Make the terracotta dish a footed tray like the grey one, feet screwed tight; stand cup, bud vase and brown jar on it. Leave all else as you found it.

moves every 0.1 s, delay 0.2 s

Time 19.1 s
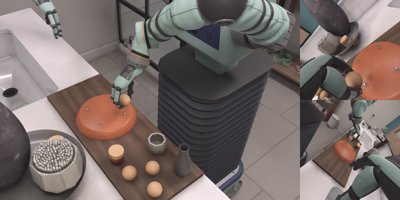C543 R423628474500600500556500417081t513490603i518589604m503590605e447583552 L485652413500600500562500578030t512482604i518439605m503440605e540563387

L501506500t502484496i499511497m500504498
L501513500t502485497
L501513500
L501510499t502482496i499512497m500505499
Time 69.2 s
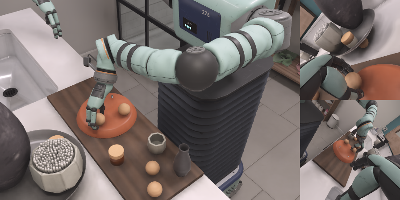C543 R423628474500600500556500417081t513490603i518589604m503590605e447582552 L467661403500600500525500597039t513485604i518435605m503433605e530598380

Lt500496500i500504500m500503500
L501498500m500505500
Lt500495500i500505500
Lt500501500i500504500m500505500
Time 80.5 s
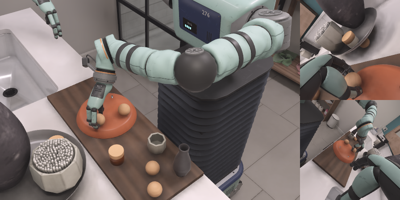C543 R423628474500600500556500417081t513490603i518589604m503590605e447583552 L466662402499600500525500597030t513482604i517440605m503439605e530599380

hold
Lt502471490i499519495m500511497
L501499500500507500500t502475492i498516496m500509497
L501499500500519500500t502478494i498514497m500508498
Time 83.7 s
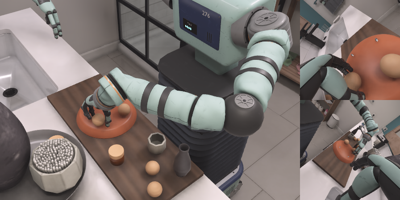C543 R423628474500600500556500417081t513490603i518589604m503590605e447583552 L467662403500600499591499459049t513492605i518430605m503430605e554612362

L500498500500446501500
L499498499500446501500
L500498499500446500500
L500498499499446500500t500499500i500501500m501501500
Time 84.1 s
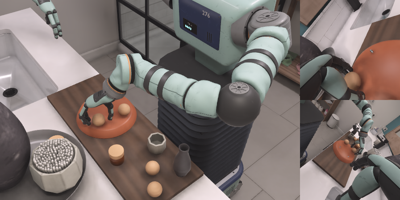C543 R423628474500600500556500417081t513490603i518589604m503590605e447583552 L467662403500600501592500538049t513492604i518430605m503430605e547607366

L500498499499448500500t500496500i500502500
L501497499499451500500t501488499i500507499m500504499
L502497499499464499500t500496500i500503500m500502500
L502498499499484499500t500502500i500499500
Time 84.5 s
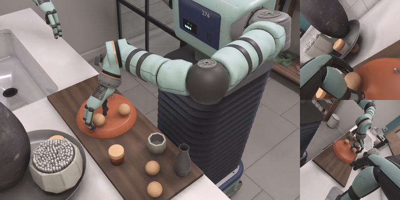C543 R423628474500600500556500417081t513490603i518589604m503590605e447583552 L467662403499600501538500593042t513487604i518433605m504431605e532600378

L502498499
hold
Lt499500500i500500501
Lt500495500i500505500m500505500
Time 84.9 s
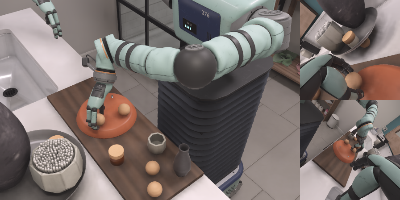C543 R423628473500600500556500417081t513490603i518589604m503590605e447583552 L467661402500600500525500597044t513489604i518432605m504432605e530597381

hold
Lt500495500i500505500m500505500
Lt500496500i500505500m500505500
Lt500501500i500505500m500505500
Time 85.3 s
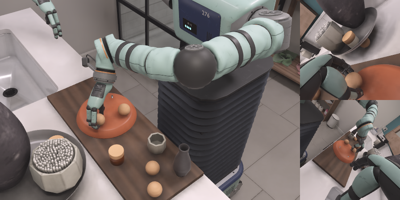C543 R423628474500600500556500417081t513490603i518589604m503590605e447583552 L467661402500600500525500597035t513485604i518437605m504438605e530597381

Lt501492499i500505499m500502499
Lt502478495i499512497m500505498
Lt503466488i499519494m500509496
Lt503466487i499520493m500510496
Lt503466486i499523492m500513496
L502499499t502471490i499520494m501511497
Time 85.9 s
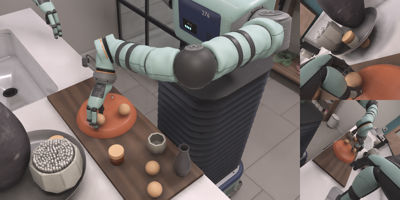C543 R423628474500600500556500417081t513490603i518589604m503590605e447583552 L467662402500600500525500597030t513482604i518440605m503439605e529598381

Lt501478494i499515496m501508498
L502499499500508500500t501481495i499513497m501507498
L501499500500519500500t500481495i499512497
L501499500501532500500t500482495i500511497m500506498
L502499500501544500500
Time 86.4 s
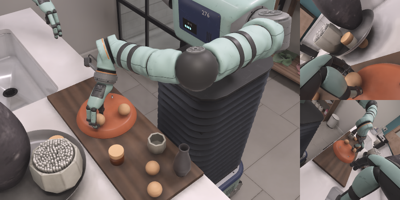C543 R423628474500600500556500417081t513490603i518589604m503590605e447583552 L467662402500600499538500593030t513483604i518440605m504440605e532599378

L502499501500549500500t501481495i500512497m500507498
L502499501500551501500t501477493i499515496m500508498
L502499501501552501500t501474492i499517496m501509498
L503499501500552500500t502473491i499517495m501510497
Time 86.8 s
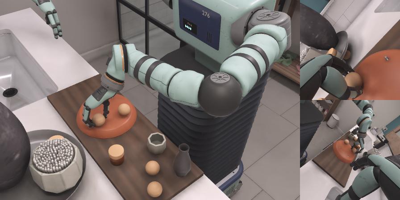C543 R423628473500600500556500417081t513490603i518589604m503590605e447583552 L467662403500600500593500536030t513482604i518440605m503439605e546609367

L503500500500551500500
L502500500501551500500t502475492
L502499500501551500500
L502499500501551500500t502476493i499515496m500509498
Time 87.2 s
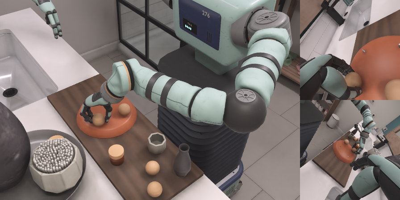C543 R423628474500600500556500417081t513490603i518589604m503590605e447583552 L467662403500600499595499469030t512482604i518440605m504439605e555612362

L502499500501551500500
L502499500501552500500t502477494i499514497m500508498
L502499500500552500500t502479494
L502499500500551499500t502480495i499512497m501507498
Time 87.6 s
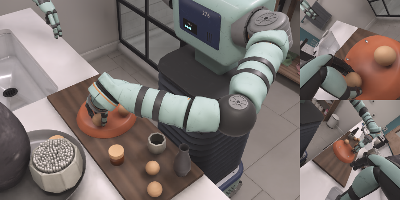C543 R423628473500600500556500417081t513490603i518589604m503590605e447583552 L468662403499600500536500407030t512482604i518440605m503439605e547618367

L502499501500545499500t501490498i499506498m500504499
L502499501500536500500t500500499i500500499m500500501
L502499501499523500500t500501500i500499500m500499500
L502499501499509500500i501498500m500498500
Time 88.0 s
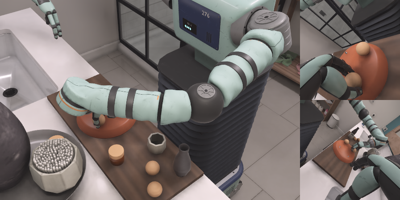C543 R423628474500600500556500417081t513490603i518589604m503590605e447583552 L468662402499600501476501403033t513485604i518439605m503439606e533618378

L502498501499490500500t499501500i500498500m500497499e505507497
L501498501500469499500t499502500i500496500m500496500
L501498500500455500500t500507500i500492500m500492500
L502499500500448500500
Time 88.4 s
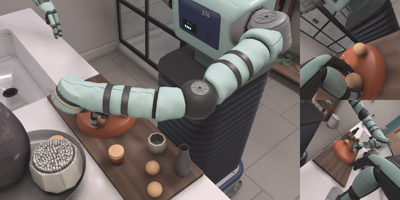C543 R423628474500600500556500417081t513490603i518589604m503590605e448583552 L467662403500600500494500400038t512487604i518437605m503436605e536620376

L502499500501446500500t500504500
L501498500501446501500t500501500
L500498501500446501500t500499500i499499500
L500498501500446501500
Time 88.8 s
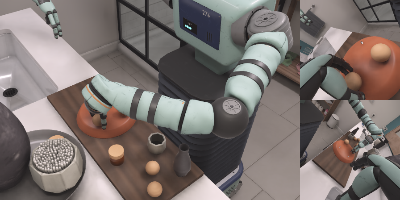C543 R423628474500600500556500417081t513490603i518589604m503590605e448583553 L467662403501600499575499434050t512492604i518430605m503430605e551620365

L501499501501447501500
L500498500501447501500
L500498500500446501500
L500498500500446500500
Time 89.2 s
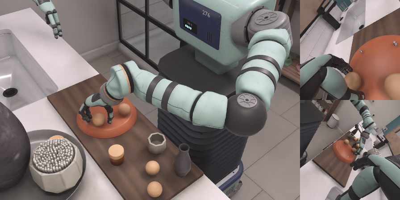C543 R423628474500600500556500417081t513490603i518589604m503590605e447583552 L467662403501600500600499509049t512491604i517430605m503430605e553613363

L500498499500446500500
L500498499499446500500t500499500i500501500m500501500
L501498499499448500500t500497500i500503500
L501498499499451500500t501488499i500508500m500504500
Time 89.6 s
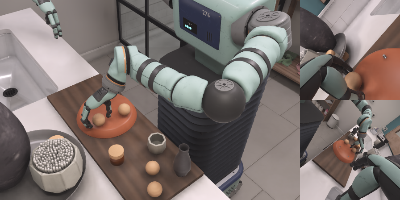C543 R423628474500600500556500417081t513490603i518589604m503590605e447583552 L467662403500600501569499572049t512491604i517430605m503430605e540608371

L501497499499465500500t500495500i500503500m500502500
L502497500499484500500t500501500i500499500
Lt500505500
L502499499
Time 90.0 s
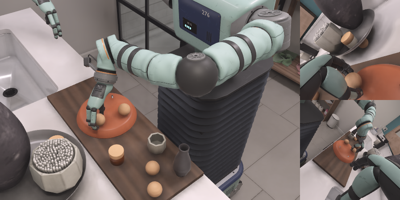C543 R423628474500600500556500417081t513490603i518589604m503590605e447583552 L467661403499600500525501597040t513486604i517434605m503432605e530601380

Lt500500501i501500500m500501500
Lt500495500i500505500m500505500
L501499500
Lt500495500i500505500m500505500
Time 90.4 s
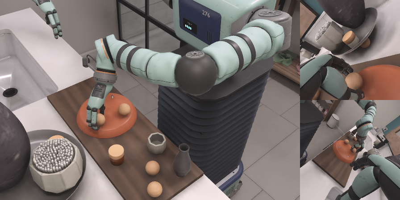C543 R423628474500600500556500417081t513490603i518589604m503590605e447583552 L467662402499600499525501597039t513486605i518435605m503435605e530601380

Lt500501500i500504500m500505500
Lt500501500i500504500m500504500
Lt501493499m500502500
L502499500t502478495i500510498m500505498
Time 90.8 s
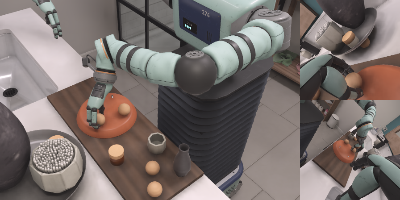C543 R423628474500600500556500417081t513490603i518589604m503590605e447583552 L467662402499600499525501597035t513487605i518439605m503440605e530601380

Lt503467489i499518495m501509497
Lt503465487i499520493m501510496
Lt503466487i499522493m501512496
Lt503467488
L502499499501500500500t502469489i500520494
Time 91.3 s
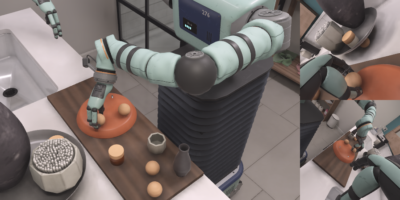C543 R423628474500600500556500417081t513490603i518589604m503590605e447583552 L467662402499600499525501597030t513482604i517440605m504440605e530601380

L502499500501507500500t501474492i500516495m500509497
L502499500500519500500t500482496i500510498m500506499
L502499500500532500500t500483496
L502499501500544500500
